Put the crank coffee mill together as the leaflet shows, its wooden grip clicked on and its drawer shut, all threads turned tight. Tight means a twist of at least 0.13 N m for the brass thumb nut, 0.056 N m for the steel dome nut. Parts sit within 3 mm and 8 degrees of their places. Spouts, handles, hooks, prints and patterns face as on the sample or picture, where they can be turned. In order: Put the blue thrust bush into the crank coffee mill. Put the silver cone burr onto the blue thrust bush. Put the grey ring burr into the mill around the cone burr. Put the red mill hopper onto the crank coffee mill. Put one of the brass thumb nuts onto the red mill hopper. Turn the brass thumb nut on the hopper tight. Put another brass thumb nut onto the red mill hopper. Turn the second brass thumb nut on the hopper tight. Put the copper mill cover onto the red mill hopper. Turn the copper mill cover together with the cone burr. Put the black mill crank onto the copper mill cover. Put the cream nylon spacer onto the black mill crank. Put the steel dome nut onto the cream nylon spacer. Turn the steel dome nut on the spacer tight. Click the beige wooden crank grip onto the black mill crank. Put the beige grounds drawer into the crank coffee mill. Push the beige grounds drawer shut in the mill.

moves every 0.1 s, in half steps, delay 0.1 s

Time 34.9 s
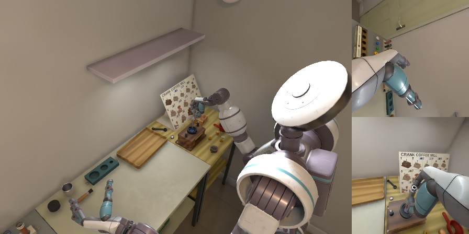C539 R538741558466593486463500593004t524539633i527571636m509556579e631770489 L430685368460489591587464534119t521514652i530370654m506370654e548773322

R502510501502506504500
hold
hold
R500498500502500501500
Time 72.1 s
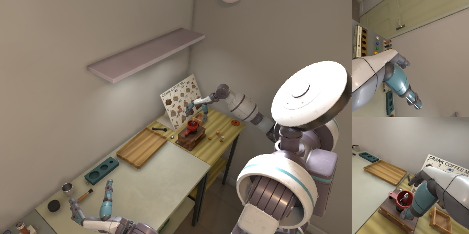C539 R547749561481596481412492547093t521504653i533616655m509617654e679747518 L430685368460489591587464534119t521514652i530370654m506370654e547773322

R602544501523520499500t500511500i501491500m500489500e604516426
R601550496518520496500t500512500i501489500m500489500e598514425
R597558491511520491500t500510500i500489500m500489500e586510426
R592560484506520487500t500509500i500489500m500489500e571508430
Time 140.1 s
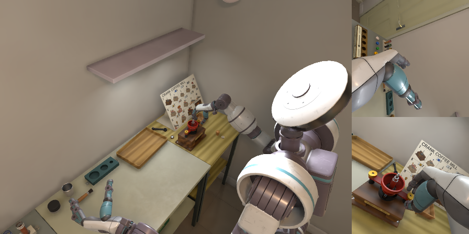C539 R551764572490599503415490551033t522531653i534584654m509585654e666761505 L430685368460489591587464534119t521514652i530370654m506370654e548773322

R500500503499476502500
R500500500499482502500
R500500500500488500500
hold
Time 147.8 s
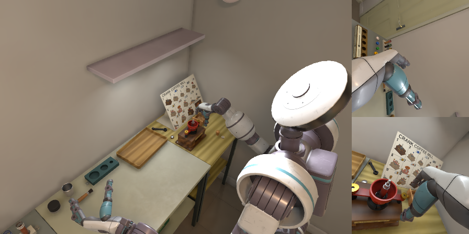C539 R555760574490598517452480585066t522498653i522614654m508554593e658769493 L430685368460489591587464534119t521514652i530370654m506370654e548773322

R595534535522512503500t500511500i500489496
R597536539518512503500t500510499i501489490
R596536541514510500500t500511493i502489485
R596536541508510499500t502512486i503491485
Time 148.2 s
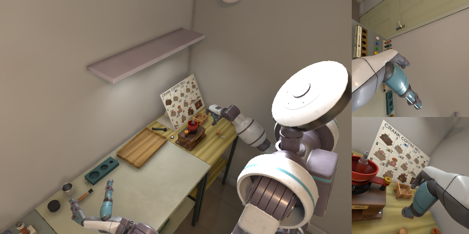C539 R577767583490594533459466585043t522513652i523597645m508554593e679770480 L430685368460489591587464534119t521514652i530370654m506370654e548773322

R596534541502510497500t502511482i501497492e565484480
R596534544498510496500t501504489i501497495
R596536544495510494500t500504493
R596536544491510491500t500501500i500498499m500500499
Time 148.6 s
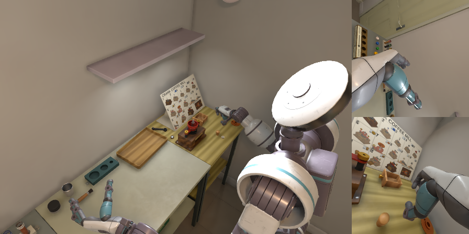C539 R597775591495594533464467588030t524523636i525591635m508554593e692767477 L430685368460489591587464534119t521514652i530370654m506370654e548772322

R594534544485510490500t501507498i501494498m500500497
R592532546481510489500t500501498i500499500m501500500
R591532548478510487500t500502499i500497499m501500500
R586532544474508484500t500499499i500503501m500500502
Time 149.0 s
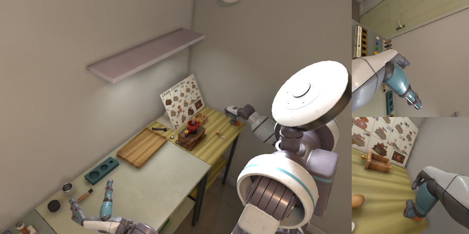C539 R617782600504598521468481593025t524526633i525588634m509554592e699761482 L430685368460489591587464534119t521514652i530370654m506370654e548773322

R572526536476508485500
R554520528479506488500
R532512518485504490500
R517506510490504493500
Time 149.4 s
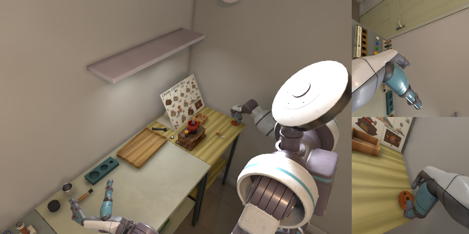C539 R629786605513599506471498596026t524526633i525590635m508554593e702756490 L430685368460489591587464534119t521514652i530370654m506370654e548773322

R507502505
R503500502
hold
hold
hold
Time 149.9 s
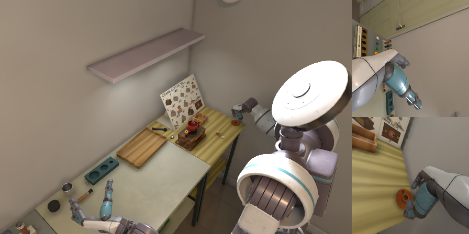C539 R630786606514599504473500596026t524526633i525590635m508554593e701755491 L430685368460489591587464534119t521514652i530370654m506370654e548773322

R500508500
R500516503
R500530503500498500500
R502536504
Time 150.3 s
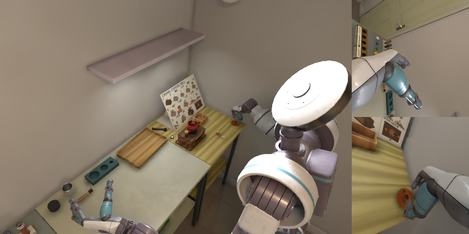C539 R630789606514599504472500596026t524526633i525590635m508554593e701756491 L430685368460489591587464534119t521514652i530370654m506370654e548773322

R502534501
R500522500
R498512499
hold
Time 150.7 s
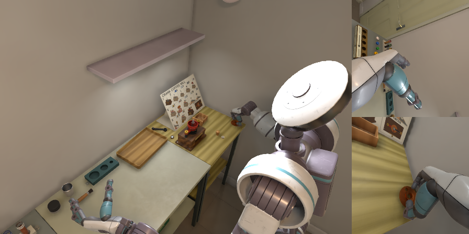C539 R631795606514599504472500596026t524526633i525590635m508554593e701757489 L430685368460489591587464534119t521514652i530370654m506370654e548773322

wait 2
Rt500503500i500497500
Rt500505500i500495500
hold
Ri500495500
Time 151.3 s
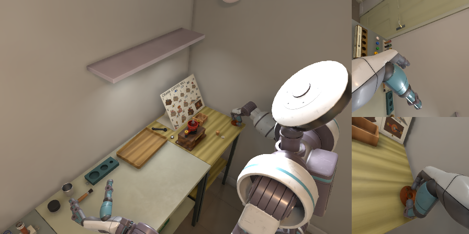C539 R630795606514599504472500596021t524529633i525587635m508554593e701757489 L430685368460489591587464534119t521514652i530370654m506370654e548773322

Rt500502500i501495500
hold
Rt500502500i501495500
Rt500503500i500496500
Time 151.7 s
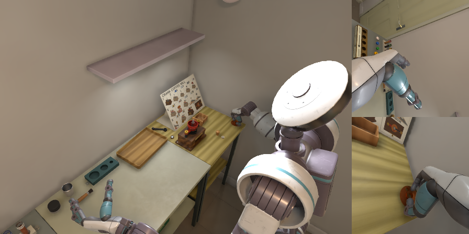C539 R630795606514599504472500596016t524532633i526582635m508554593e701757489 L430685368460489591587464534119t521514652i530370654m506370654e548773322

Rt500503500i500496500
Rt500500499i500499499m500500499
Rt500504498i501496498m500500497
Rt501507497i502492497m500499496
Rt500508497i501492497m500500496
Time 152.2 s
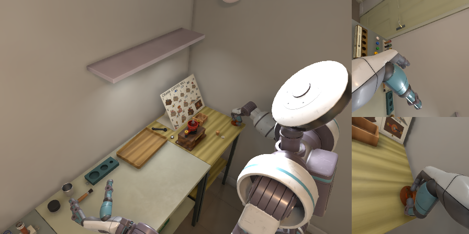C539 R630795606514599504472500596015t524532633i526580635m508555592e701757489 L430685368460489591587464534119t521514652i530370654m506370654e548773322

Rt500509497i501490497m500500496
Ri501490496m500500496
Rt501509496m500500496
Rm500500496
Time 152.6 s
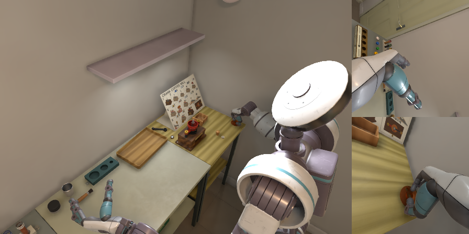C539 R630795606514599504472500596014t524533634i526580636m508554586e701757489 L430685368460489591587464534119t521514652i530370654m506370654e548773322

R500496500
R500486500503498500500m500500496
R495476497504494501500
R487470491508486503500m500500497
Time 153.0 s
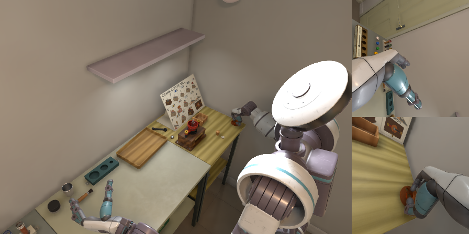C539 R630793606514599505471499596014t525533634i526580636m508554582e702756489 L430685368460489591587464534119t521514652i530370654m506370654e548773322

R468462480514478505500m500501498e527490490
R449452469518472506500
R431442459518468506500
R420436453517468504500
